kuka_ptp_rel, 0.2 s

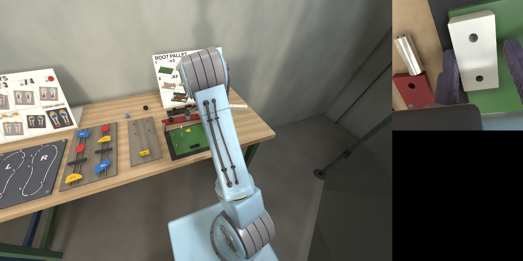R joints -10 35 -23 103 -16 49 71, 566 -106 897, 0 -26 -96, -100 0 0, 42. Torso joints 460. Camera 16 158 1448, 65 -23 -73, -34 -94 0

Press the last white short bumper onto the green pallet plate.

PTP_REL {A1 0.02, A2 -0.08, A3 -0.02, A4 -0.24, A5 -0.10, A6 0.36, A7 -0.16}
GRIP(47.5)
